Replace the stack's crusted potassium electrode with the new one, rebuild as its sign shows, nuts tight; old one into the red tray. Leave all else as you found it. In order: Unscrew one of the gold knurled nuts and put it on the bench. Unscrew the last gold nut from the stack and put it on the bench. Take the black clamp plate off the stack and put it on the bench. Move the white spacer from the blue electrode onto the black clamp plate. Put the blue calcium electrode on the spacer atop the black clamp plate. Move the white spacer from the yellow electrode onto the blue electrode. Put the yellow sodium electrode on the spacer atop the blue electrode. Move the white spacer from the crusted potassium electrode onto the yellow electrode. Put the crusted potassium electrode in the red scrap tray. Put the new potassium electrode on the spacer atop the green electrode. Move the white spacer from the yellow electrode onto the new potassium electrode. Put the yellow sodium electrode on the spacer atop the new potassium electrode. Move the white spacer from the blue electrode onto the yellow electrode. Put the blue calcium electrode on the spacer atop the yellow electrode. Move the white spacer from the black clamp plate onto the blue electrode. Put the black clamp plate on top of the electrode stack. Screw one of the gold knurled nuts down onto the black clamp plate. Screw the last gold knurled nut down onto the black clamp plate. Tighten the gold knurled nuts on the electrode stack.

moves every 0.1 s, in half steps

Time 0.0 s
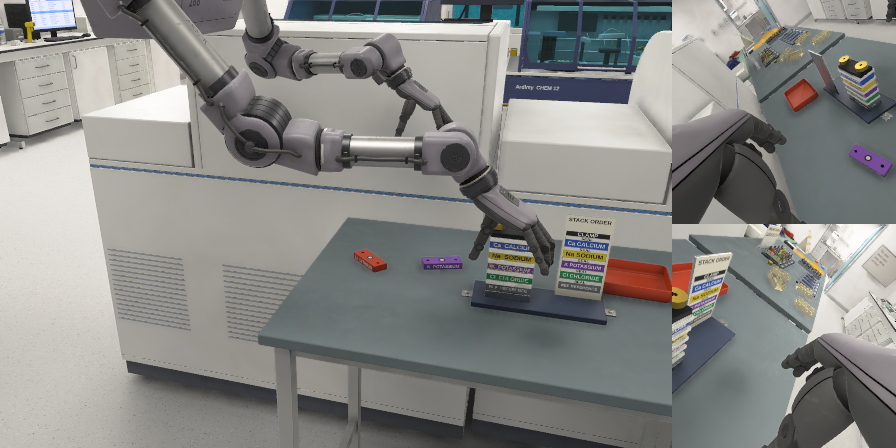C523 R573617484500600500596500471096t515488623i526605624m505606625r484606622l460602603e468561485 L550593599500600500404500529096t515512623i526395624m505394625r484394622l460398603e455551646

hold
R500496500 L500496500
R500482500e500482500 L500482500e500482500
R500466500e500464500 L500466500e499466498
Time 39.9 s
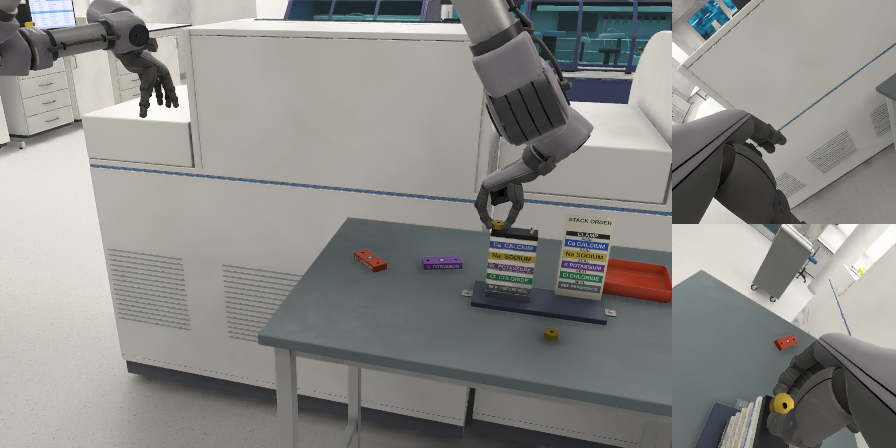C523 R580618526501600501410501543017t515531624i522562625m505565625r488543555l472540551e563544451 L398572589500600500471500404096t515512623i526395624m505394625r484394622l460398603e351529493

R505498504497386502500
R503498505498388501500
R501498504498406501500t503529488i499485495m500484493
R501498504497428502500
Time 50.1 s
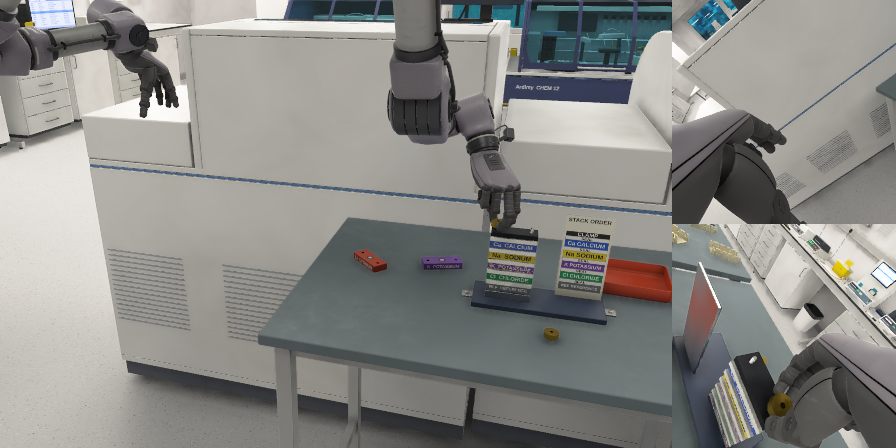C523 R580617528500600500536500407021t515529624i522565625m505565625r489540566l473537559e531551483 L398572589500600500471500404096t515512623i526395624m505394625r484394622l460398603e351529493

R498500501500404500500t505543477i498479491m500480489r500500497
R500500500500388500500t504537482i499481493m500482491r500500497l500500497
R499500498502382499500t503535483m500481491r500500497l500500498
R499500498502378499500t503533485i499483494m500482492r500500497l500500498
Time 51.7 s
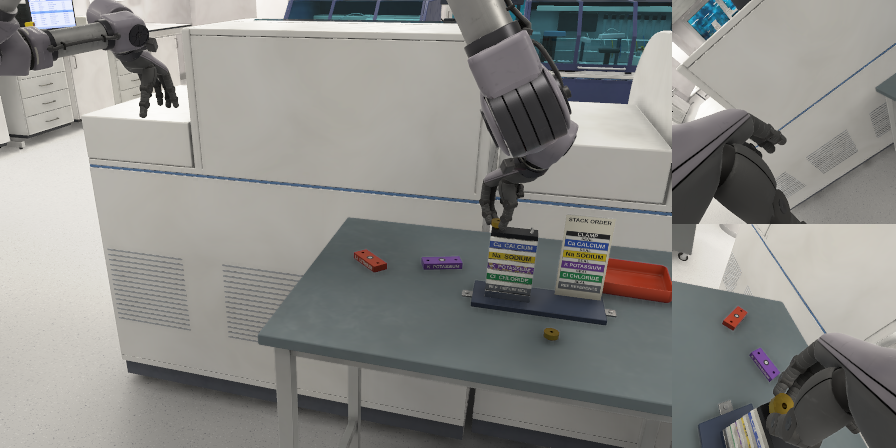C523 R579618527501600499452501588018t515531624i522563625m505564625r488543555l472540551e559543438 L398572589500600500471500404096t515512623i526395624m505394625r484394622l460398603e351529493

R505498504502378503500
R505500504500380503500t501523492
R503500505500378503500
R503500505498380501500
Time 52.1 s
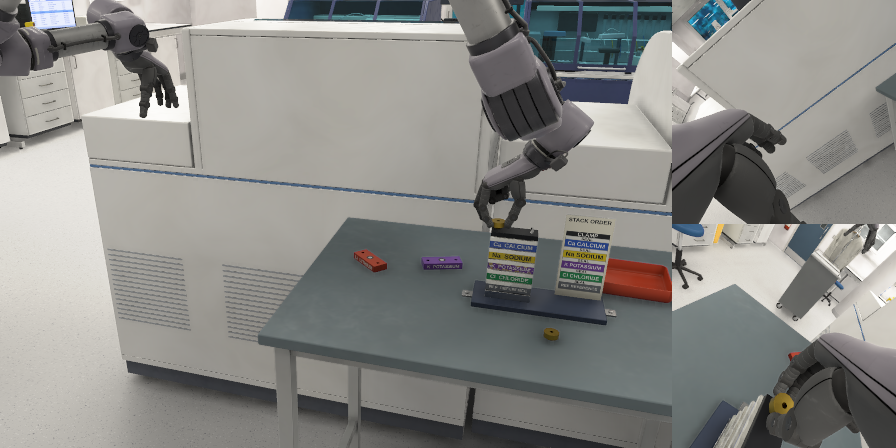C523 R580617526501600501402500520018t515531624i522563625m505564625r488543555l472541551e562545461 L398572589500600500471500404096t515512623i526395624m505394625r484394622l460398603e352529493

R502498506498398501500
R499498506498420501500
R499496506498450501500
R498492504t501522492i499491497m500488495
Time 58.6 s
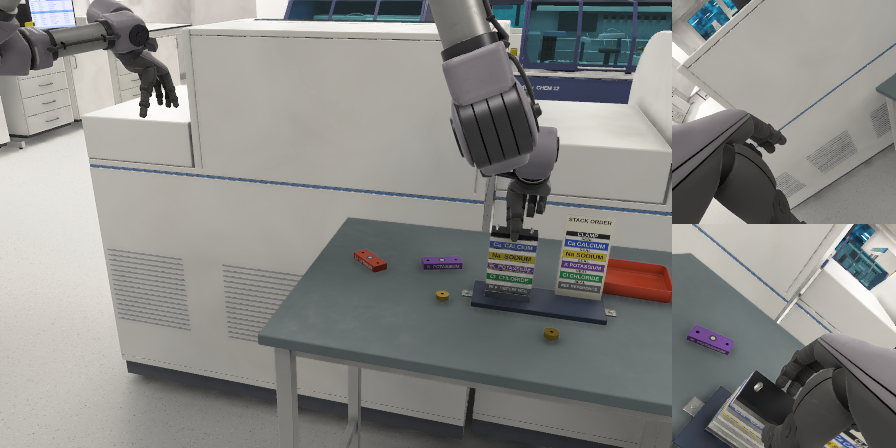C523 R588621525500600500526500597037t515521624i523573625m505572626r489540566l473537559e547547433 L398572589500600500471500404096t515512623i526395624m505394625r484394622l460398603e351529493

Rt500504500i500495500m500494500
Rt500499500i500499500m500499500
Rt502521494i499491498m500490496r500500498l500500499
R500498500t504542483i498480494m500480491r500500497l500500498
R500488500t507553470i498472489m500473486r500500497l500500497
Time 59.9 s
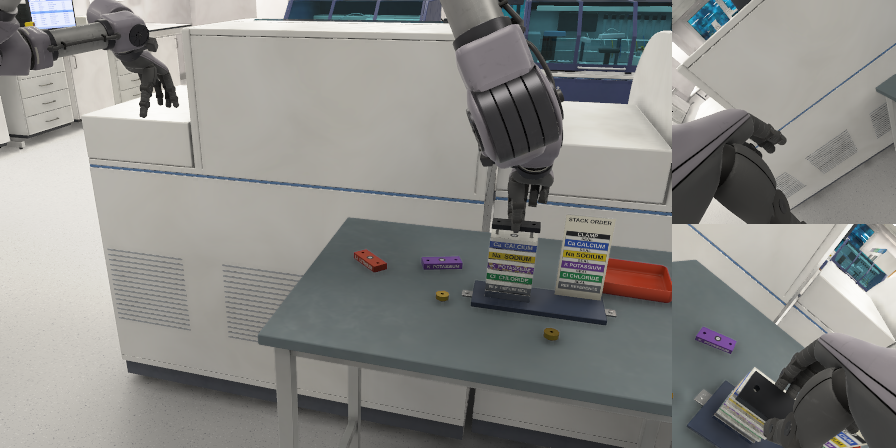C523 R585616516501600500526500597030t516524624i523570626m505569625r488541557l473538553e549541422 L398572589500600500471500404096t515512623i526395624m505394625r484394622l460398603e351529493

R477574426t501513497m500492497
R481580431t502520495i499489498m500489497r500501499l500501499
R483578444t503531489i499484495m500484494r500501500l500501500
R488582455t504539484i498480494m500481492l500501500
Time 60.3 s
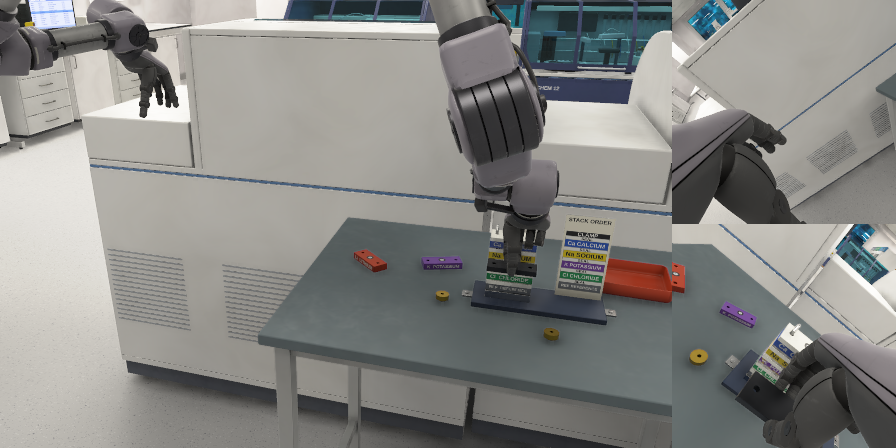C523 R581632502500600500526500597030t516523624i522569625m505568625r488542556l472539551e542542417 L398572589500600500471500404096t515512623i526395624m505394625r484394622l460398603e351529493

R489582466i498481494
R493582480t504537485l500501499
R495578486t504535487i499482495m500483493
R498566494t504532488i499484495m500484493
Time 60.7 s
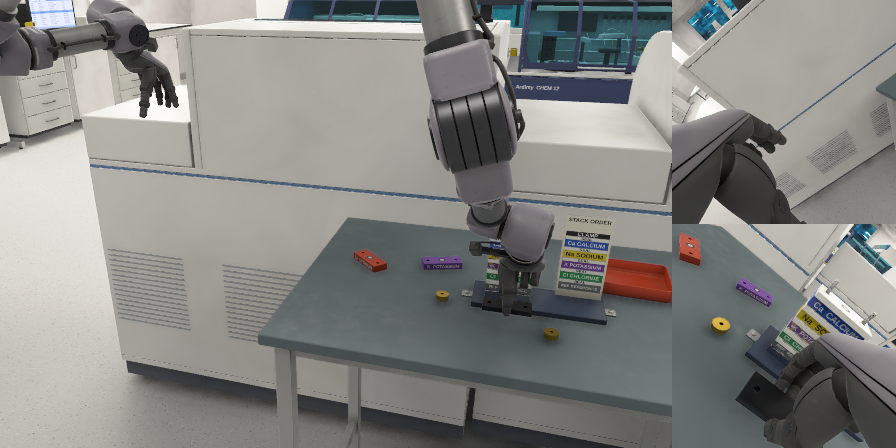C523 R579649497500600500526500597030t515524624i522569625m505568625r488543556l472540551e538546425 L398572589500600500471500404096t515512623i526395624m505394625r484394622l460398603e351529493

R500552497t503529491i499486496m500486495
R502536499t502524493i499488497m500488496
R502522499t502522494i499489497m500489496
Rt502520495i499490498m500490497
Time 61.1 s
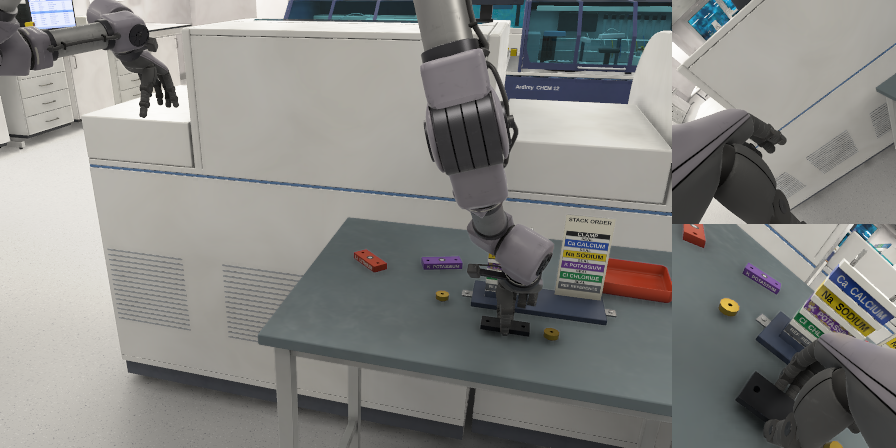C523 R579658496500600500526500597030t515523624i522569625m505568626r488543556l472540551e539549431 L398572589500600500471500404096t515512623i526395624m505394625r484394622l460398603e351529493

R500502500t502520495i499491498
Rt503524493i499489497m500489496
Rt503526492i499488496m500487495
Rt502520494i499490497m500490496
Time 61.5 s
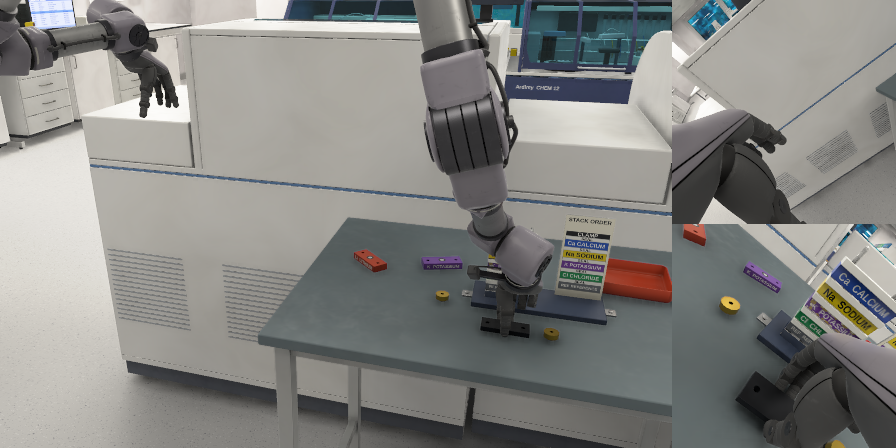C523 R579658496500600500526500597030t515523624i522569625m505568626r488543556l472540551e539549432 L398572589500600500471500404096t515512623i526395624m505394625r484394622l460398603e351529493

Rt501507499i500497500m500497499
Rt500499500i500501500m500501500
Ri500501500
Rt500499500i500501500m500501500
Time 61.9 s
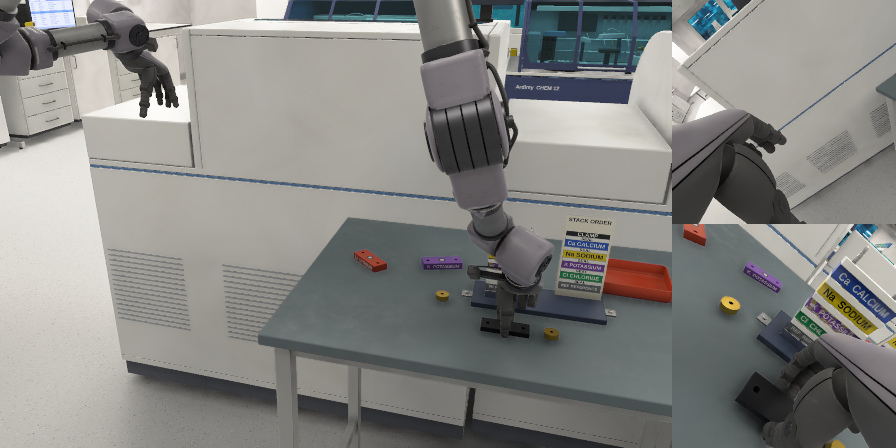C523 R579658496500600500526500597034t515521624i523571625m505570626r488543556l472540551e539549432 L398572589500600500471500404096t515512623i526395624m505394625r484394622l460398603e351529493

Ri500501500m500501500
R500498500t500498500i500503500m500503500
R500486500t500494500i501506500m500507500r500499503l500499502
R500472500t500492500i501508500m500509500r500499505l501498505
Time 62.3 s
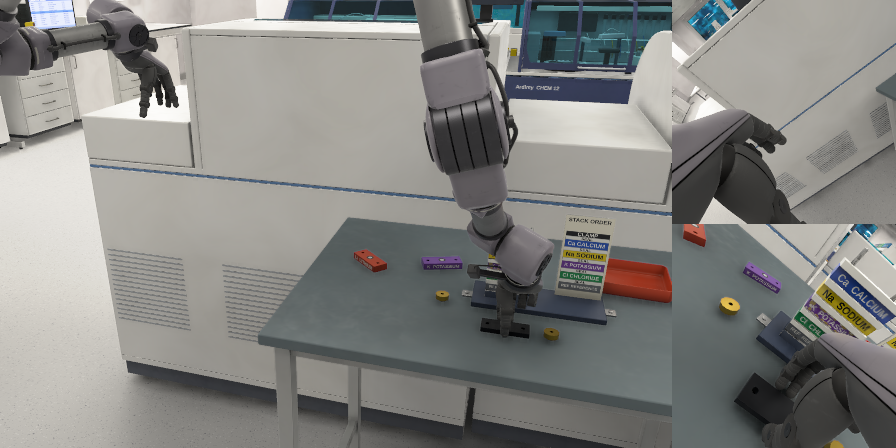C523 R579657496500600500526500597040t515519625i523574625m505574626r488543557l472540551e539549431 L398572589500600500471500404096t515512623i526395624m505394625r484394622l460398603e351529493

R501454502t500491500i501509500m500510500r500499505l501497506
R501438502t500495500m500506499r500499505l500499505
R501430504r500499505l500500504
R501428509r500499504
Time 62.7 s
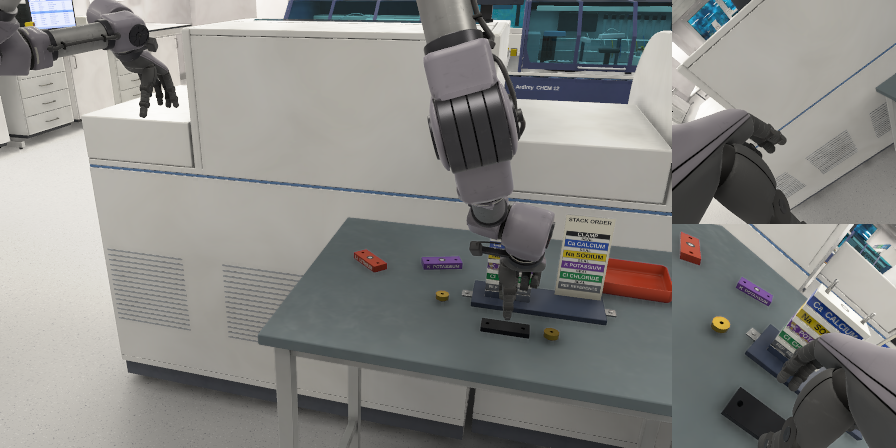C523 R579645496500600500526500597057t515511625i524583625m505583625r489541564l473538558e539545422 L398572589500600500471500404096t515512623i526395624m505394625r484394622l460398603e351529493

R504424517
R508424521
R510422532500498500500
R510424539
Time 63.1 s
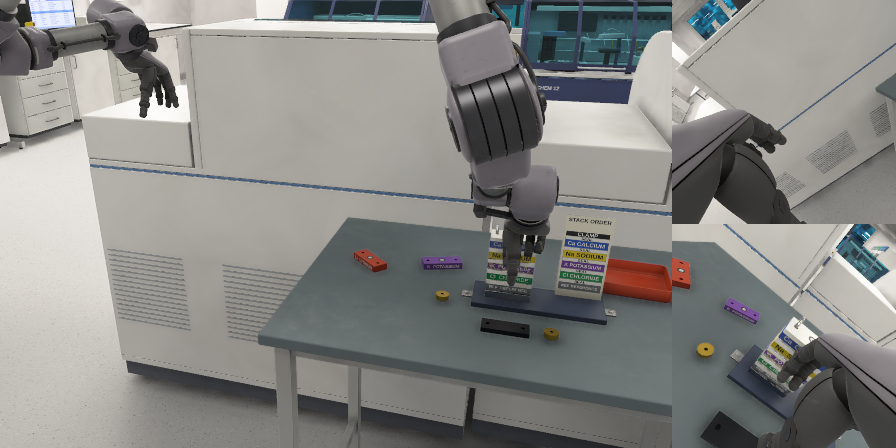C523 R580629501501600500526500597057t515510625i524583625m505583625r489540566l473538559e543540415 L398572589500600500471500404096t515512623i526395624m505394625r484394622l460398603e351529493

R516424550
R520428559
R523432574501498502500
R522442577
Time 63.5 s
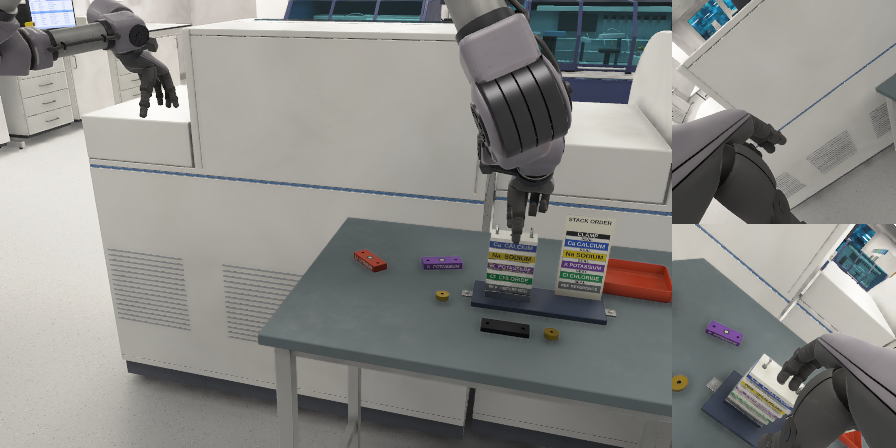C523 R584614513500600500525500597057t515511625i524583625m505583625r489540566l473538559e551539418 L398572589500600500471500404096t515512623i526395624m505394625r484394622l460398603e351529493

R521466568
R516492555
R507514531
R503524515500498500500
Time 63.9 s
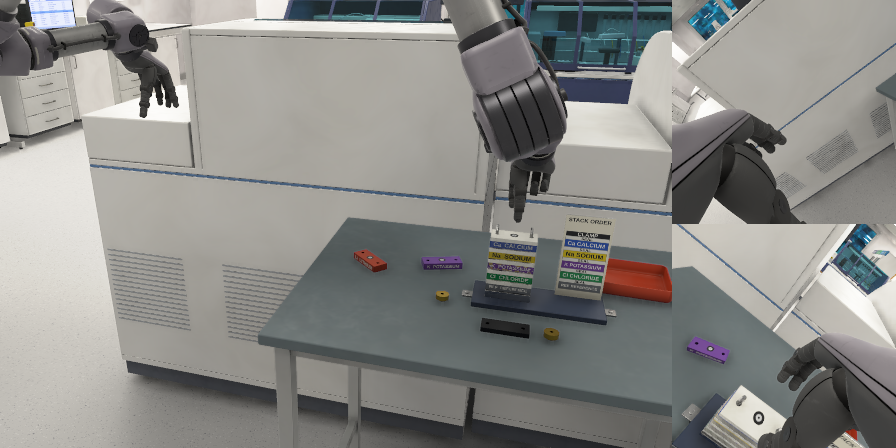C523 R588610525500600500525500597057t515511625i524583625m505583625r489540566l473538559e553543428 L398572589500600500471500404096t515512623i526395624m505394625r484394622l460398603e351529493

hold
R501506502
hold
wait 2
Rt500498500i500503500m500501500r500499501
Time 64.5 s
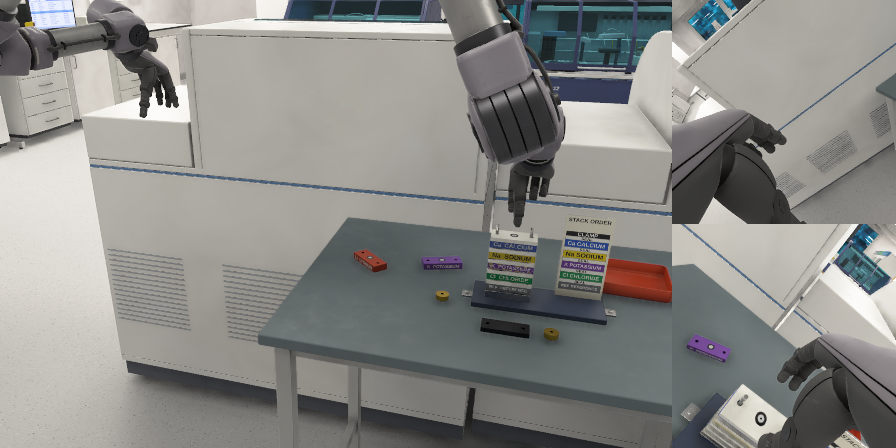C523 R588613525500600500524500597057t515510625i524583625m505583625r489540566l473538559e552544430 L398572589500600500471500404096t515512623i526395624m505394625r484394622l460398603e351529493

Rt500491501i501511501m500507501r500498514l501498506
Rt500483500i502518500m500515501r500508537l500500527
Rt500481498i502517499m500520500r497545552l496525546
Rt500487498i501511498m500516499r495561540l489556539
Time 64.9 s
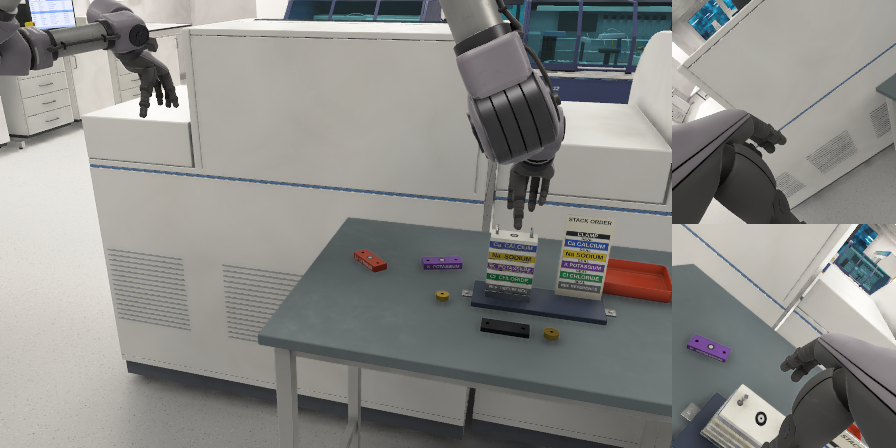C523 R588613525500600500524500597095t515492624i526603625m505601626r488565617l471549601e552544430 L398572589500600500471500404096t515512623i526395624m505394625r484394622l460398603e351529493

Rr496550515l488558516
Rr498526500l493534497
Rr499512498l497515494
R500502500t500505501i500498501m500498500r500501499l501497501
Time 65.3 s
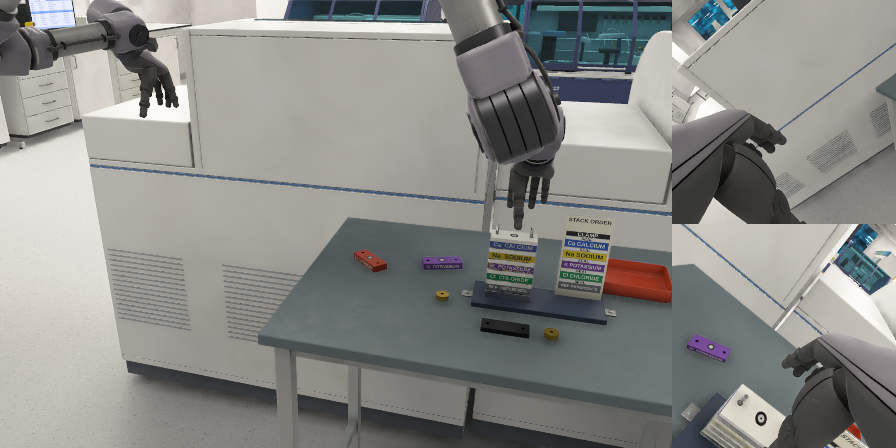C523 R588613525500600500524500597096t515488623i526606624m505606625r484605622l461597606e552544430 L398572589500600500471500404096t515512623i526395624m505394625r484394622l460398603e351529493

R499508498t500509501i499495501m500494500r501494499l501493503
R499516498t500511501i499492501m500491500r501490500
R500520500t500511500i499491500m500490500r501490500l501493502
R500522500t500511500i499490500m500490500r501489500
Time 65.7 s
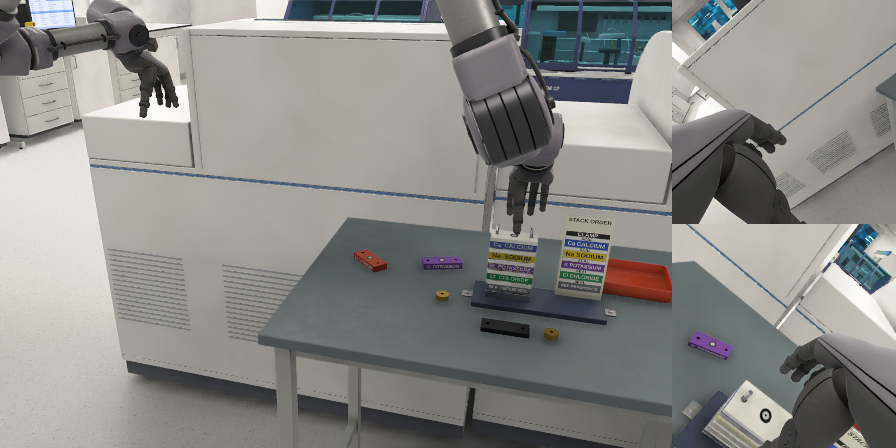C523 R588616525500600500524500597078t515502624i525595625m505596625r485592622l464586610e551545431 L398572589500600500471500404096t515512623i526395624m505394625r484394622l460398603e351529493

R500524500500502500500t500505500i499490500m500490500r500495500
R499526498t500505500i500495500m500495500r500496500
R500524500i500495500m500495500r500497500
R500522500t500506500i500498500m500499500
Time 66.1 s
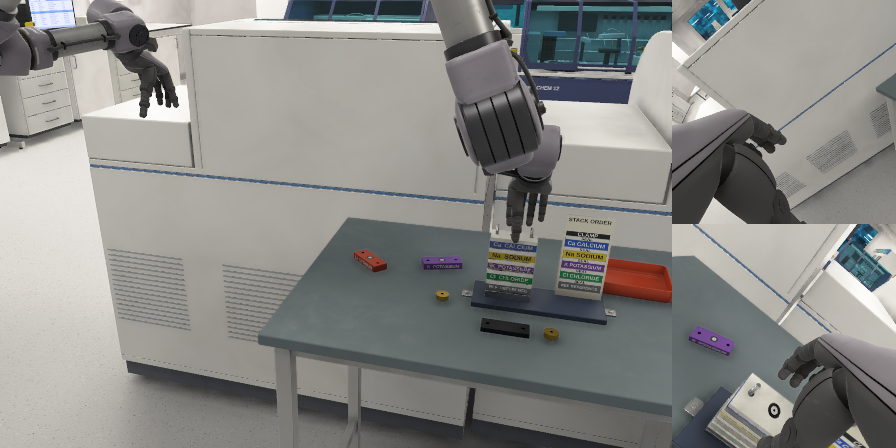C523 R588621525500600500525500597063t515508624i524587625m505587625r486586622l464585610e548546433 L398572589500600500471500404096t515512623i526395624m505394625r484394622l460398603e351529493

R500520500t501519499i499491500m500495500r500498500
R500518500t500499500i500498500m500498500
R500512500t500494500
Rt500490500
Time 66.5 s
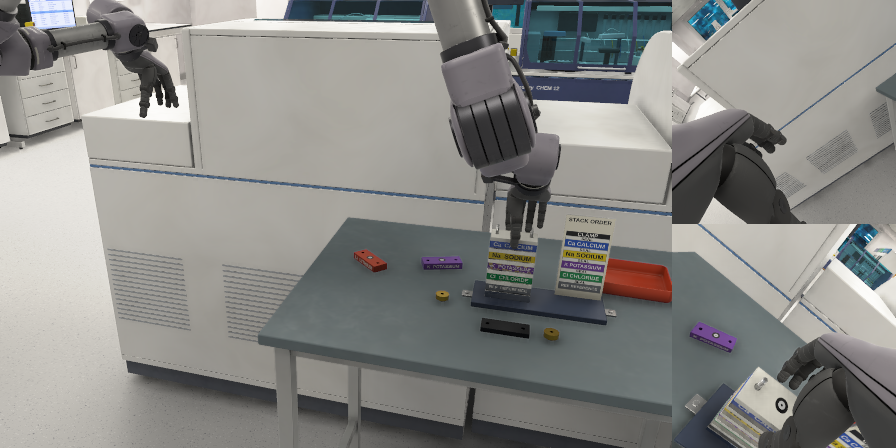C523 R588624525500600500525500597058t515511624i524584625m505585625r486585622l464585610e547547434 L398572589500600500471500404096t515512623i526395624m505394625r484394622l460398603e351529493

Rt500496500
Rt500499500i500501500
Rt500502500i500498500m500498500r500498500
R502500499t500506500i499495500m500495500r500495500l501497500
R502500499499498498500t500509500i499491500m500492500r501492500l501493499
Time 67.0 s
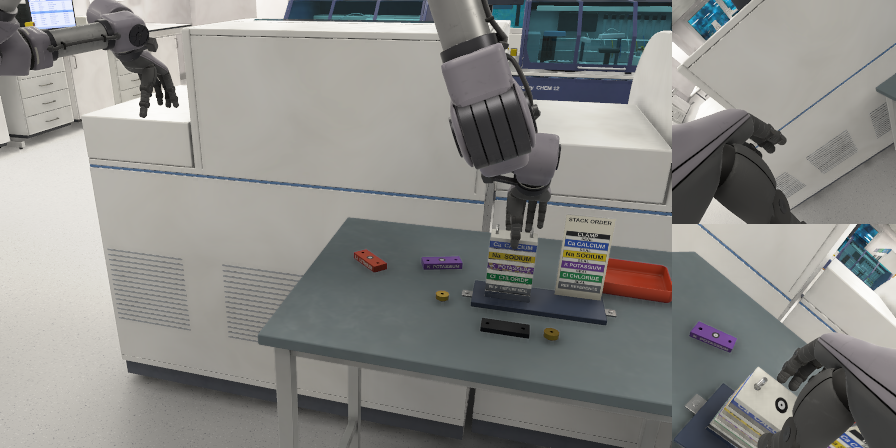C523 R588624525500600500524500597054t515512624i524581625m505582625r486582622l464583610e547547434 L398572589500600500471500404096t515512623i526395624m505394625r484394622l460398603e351529493

Rt500511500i499490500m500490500r501490500l502491499
Rt500509500i500495500m500493500r500495500l502491500
Rt500498500i500495500m500495500r500495500l501496500
Rt501508498i500494499m500498499r501494500l501495500
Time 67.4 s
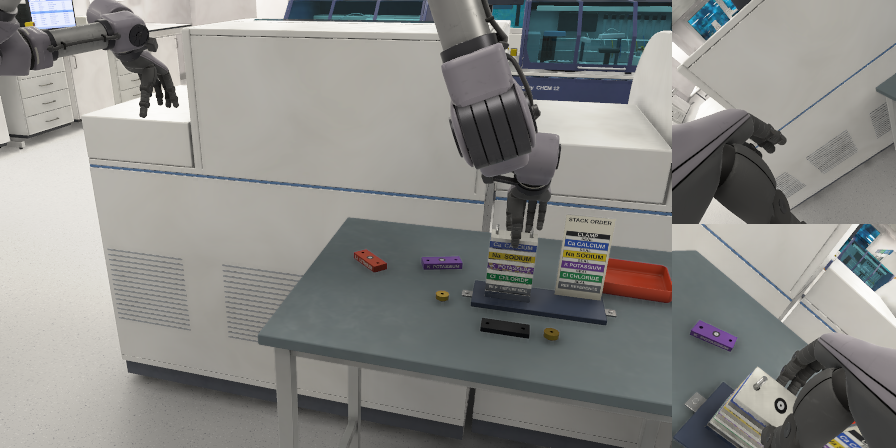C523 R588624525500600499524501597042t515517625i523574626m505574625r487573622l466573609e547547434 L398572589500600500471500404096t515512623i526395624m505394625r484394622l460398603e351529493

Rt503532491i499483496m500492498
R500498500t505551478i498474492m500488496r501493498
R500486500t506554472i498470489m500486495r501491497
R500472500t507552474i497469489m500483495l500499500
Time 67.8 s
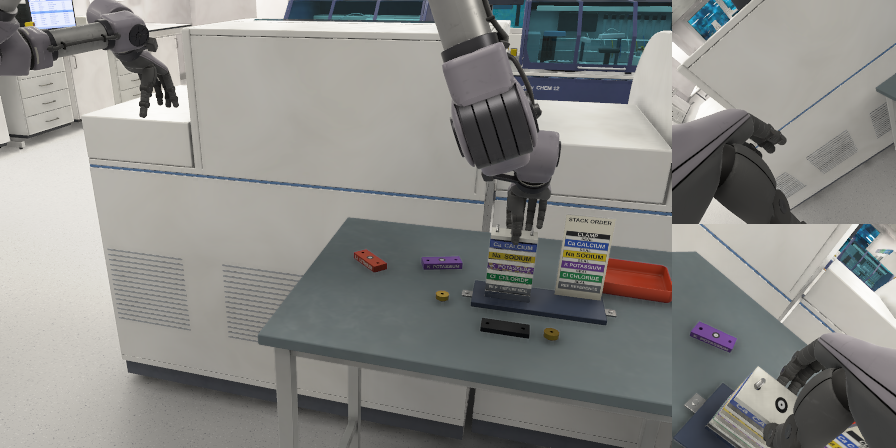C523 R588622525500600499524501597037t514521624i523574625m505573625r487573622l467570609e548547434 L398572589500600500471500404096t515512623i526395624m505394625r484394622l460398603e351529493

R500458500t506547478i498471490m500485495r501492498l501497500
R500452500t505542483i498475492m500487496r501493498
R498452494t504535488i498479494m500489497r500495499
R495458482t503527492i499484496m500491498r500496499
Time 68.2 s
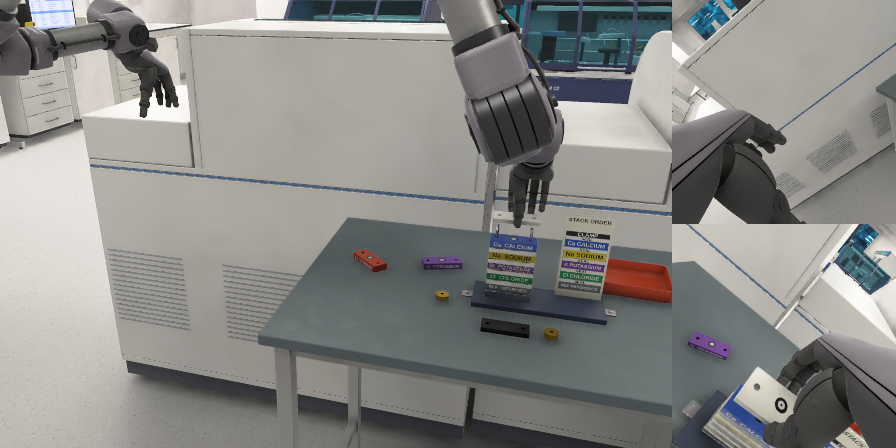C523 R588613524501600499524500597038t514520624i523573625m505573625r487573622l468568609e551544429 L398572589500600500471500404096t515512623i526395624m505394625r484394622l460398603e351529493

R488486459t503518496i499488498m500494499r500497499
R484522438t502513498i499491499m500495499r500498500
R478550423t502511498i499493499m500496499
R478566420t501513497i499492498
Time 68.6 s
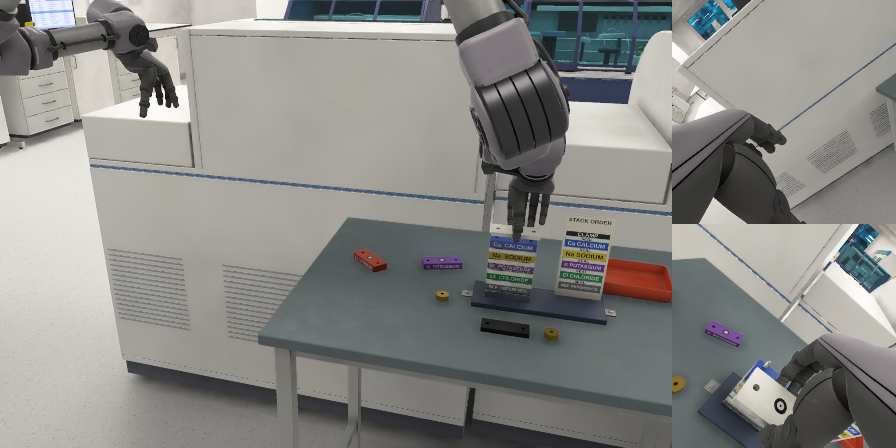C523 R584618511500600499524501597039t515519624i523573626m505573625r487572622l468567609e550540419 L398572589500600500471500404096t515512623i526395624m505394625r484394622l460398603e351529493

R478578427t502520496i499489498m500495499r500497499
R482582439t502529492i499484496m500493498r500496499
R486586452t504539487i498479494m500489497r500494499
R489584464t504539486i498478494
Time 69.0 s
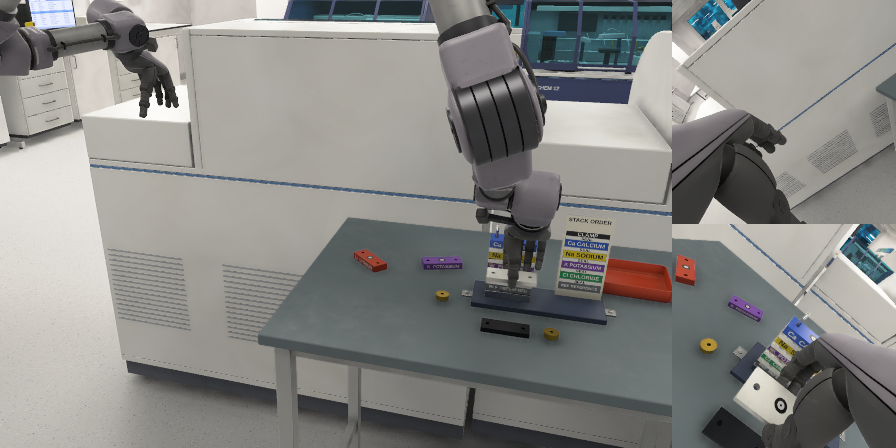C523 R580635499500600499524500597038t515520624i523573626m505573625r487572622l468567609e543541417 L398572589500600500471500404096t515512623i526395624m505394625r484394622l460398603e351529493

R493582476t504538487l500499500
R496582483t503535488i498479495m500490497
R499572491t503531490i499482495m500491497
R500562497t502527493i499484496m500492498r500495499
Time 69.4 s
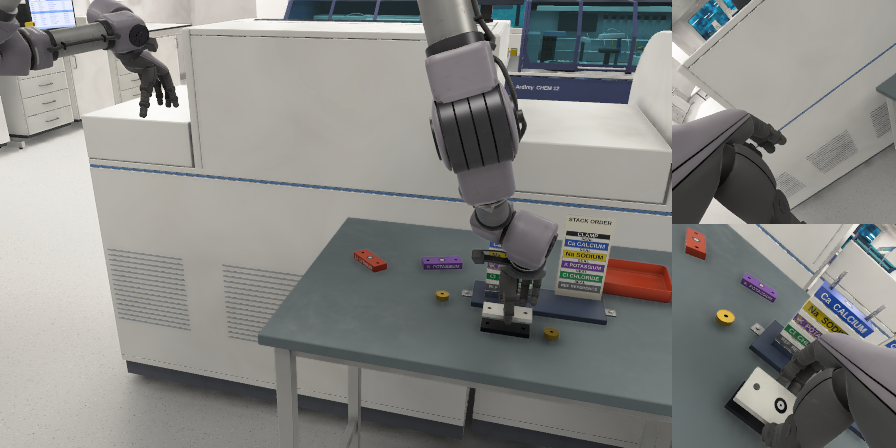C523 R579652496500600500524500597038t515520624i523573626m505573625r487572622l468567609e540546425 L398572589500600500471500404096t515512623i526395624m505394625r484394622l460398603e351529493

R500542500t502522495i499486497m500493498r500496499
R500524500t501520496i499488498m500494499
R500510500t501518496i499489498m500495499r500497499
R500504500500502500500t501517497i499490498
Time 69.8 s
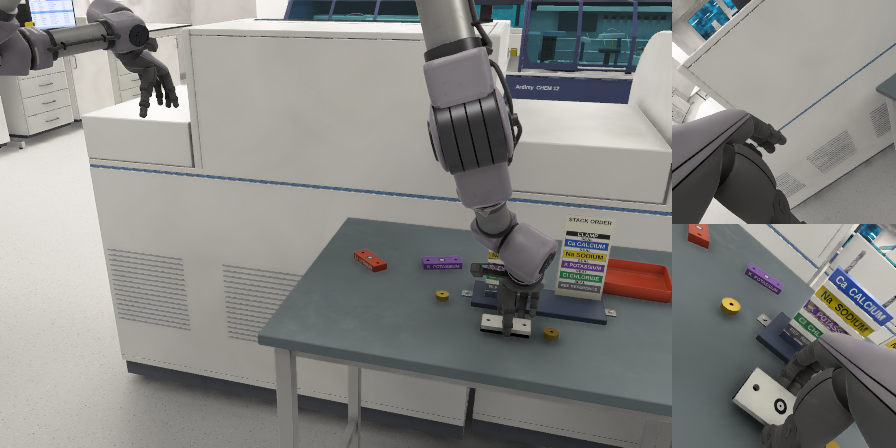C523 R579657496500600499524500597039t515519624i523573626m505573625r487572622l468567609e540548430 L398572589500600500471500404096t515512623i526395624m505394625r484394622l460398603e351529493

Rt501518496
R500498500500500500500t502523494i499488497m500494498
Rt502526494i499487497
R502500499t502520496i499489498m500495499
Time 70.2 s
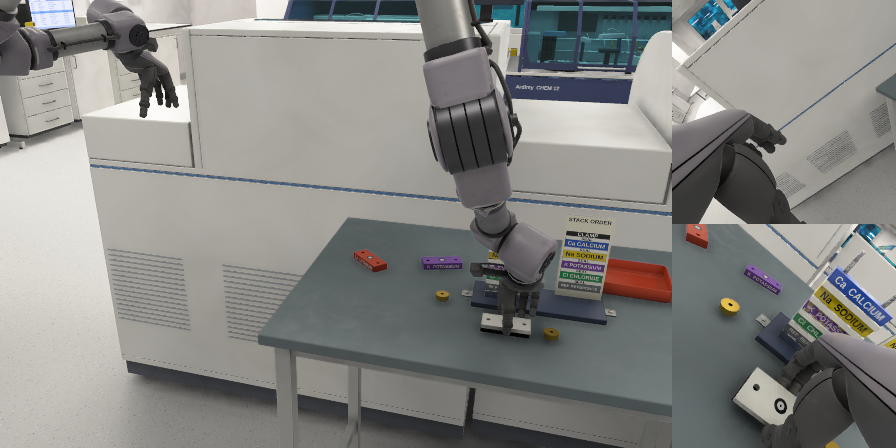C523 R579656496500600500524500597039t515519624i523573626m505573625r487572622l468567609e540548430 L398572589500600500471500404096t515512623i526395624m505394625r484394622l460398603e351529493

Rt500507499i500496499m500498499r500499500
R500500500t500499500i500501500m500501500r500501500
Rt500499500l500501500
R500498500t500499500i500501500m500501500r500501500l500502500
R500486500i500501500m500501500r500501500
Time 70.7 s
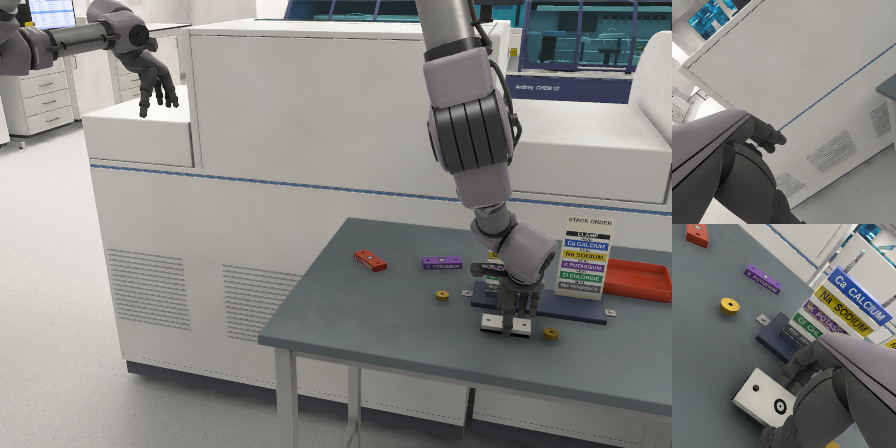C523 R579656496500600500524500597043t515516625i523575626m505574625r487573622l468567609e540548430 L398572589500600500471500404096t515512623i526395624m505394625r484394622l460398603e351529493

R500470500t500498500i500503500m500503500r500503500l499504500
R500452500t500496500i500505500m500505500r499506500l498507500
R501438502t500497500l498510500
R501428504t500499500i500502500l498508500
